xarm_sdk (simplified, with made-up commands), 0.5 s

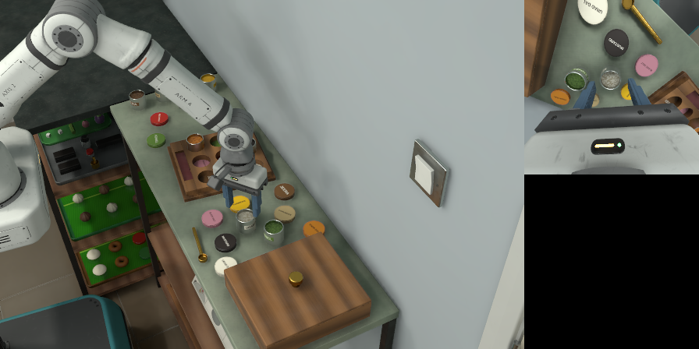R 594 -232 74, 1 0 -100, -68 73 -1, 59. Base. Camera 319 -1281 1186, 22 70 -68, 94 -33 -4
arm.set_servo_cartesian([593.8, -232.2, 73.8, -179.7, 0.2, -136.9])
arm.set_gripper_position(456)
base.move(0.0, 0.0, 0.0)

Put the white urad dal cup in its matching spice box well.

arm.set_servo_cartesian([597.0, -232.9, 52.5, -179.6, 0.1, -136.9])
